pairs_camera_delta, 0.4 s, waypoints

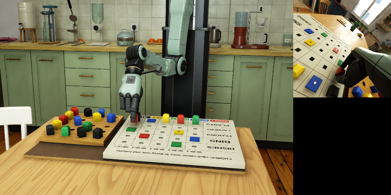R -49 74 1306, -1 97 23, -18 22 -96, 10, tips 19 35 148, 21 74 150, 8 54 76, -13 51 68. Camera 463, 1 -97 -25

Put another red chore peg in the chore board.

position x=+0 y=+9 z=+2 rotation rx=-0.1 ry=+0.0 rz=+0.0 grip=-10 thumb thumb_x=+2 thumb_y=+14 thumb_z=-4 index index_x=+2 index_y=-14 index_z=-4 middle middle_x=+0 middle_y=+0 middle_z=+0 ring ring_x=+0 ring_y=+0 ring_z=+1
